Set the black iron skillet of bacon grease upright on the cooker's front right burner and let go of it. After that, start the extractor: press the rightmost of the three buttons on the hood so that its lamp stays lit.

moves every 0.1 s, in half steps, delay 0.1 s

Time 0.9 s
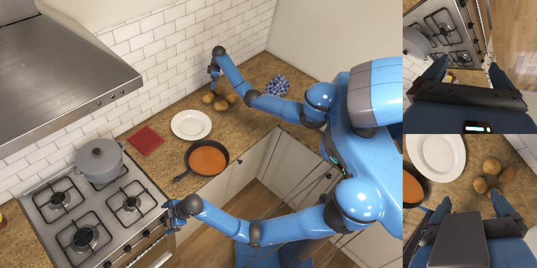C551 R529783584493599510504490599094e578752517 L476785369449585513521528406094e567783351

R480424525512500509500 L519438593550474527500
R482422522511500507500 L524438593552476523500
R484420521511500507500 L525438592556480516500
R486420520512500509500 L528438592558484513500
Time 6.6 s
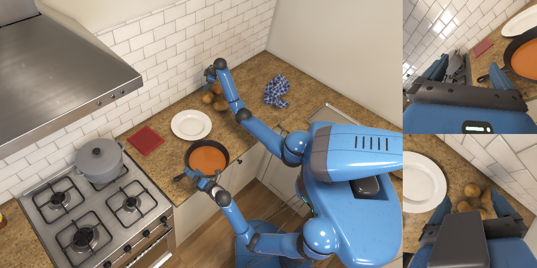C551 R519795597470586541510461591094e573797524 L500812443432510572552576538094e584866370

R502538499e500540500 L502540499e500540500
R500540500e500540500 L502542499e500542500
R500542500e500540500 L500542500e498542501
R500540500e500540500 L500538500e498540501
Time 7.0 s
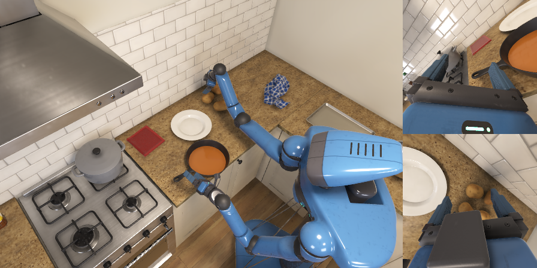C551 R519804597470586541510460591094e573806524 L500822443432510572552576538094e584875370

R500534500e500536500 L500534500e497538502
R502526499e500528500 L500528500e493534504
R502520499e500522500 L502520499e495526503
R502514499 L501512497e498516501
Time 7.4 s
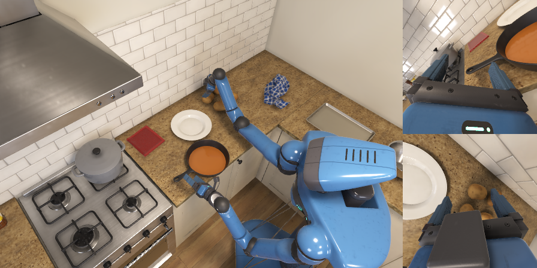C551 R519811597470586541510460591094e573812524 L499828444432510572552576538094e584882371

R502508499 L502506499
hold
R500500500 L500502500
hold
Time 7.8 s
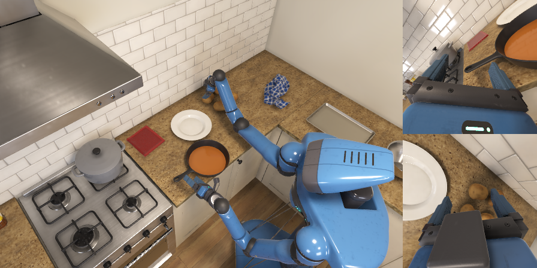C551 R519813597470586541510460591094e573814524 L500830443432510572552576539094e583884371

hold
hold
L488526511
L476552526503500501500
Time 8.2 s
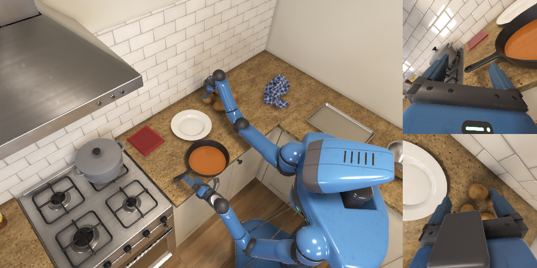C551 R519813597470586541510460591094e573814524 L499830444432510572552576539094e583884371

L465558536
L460548542501500502500
L455530547
L456514548502500499474
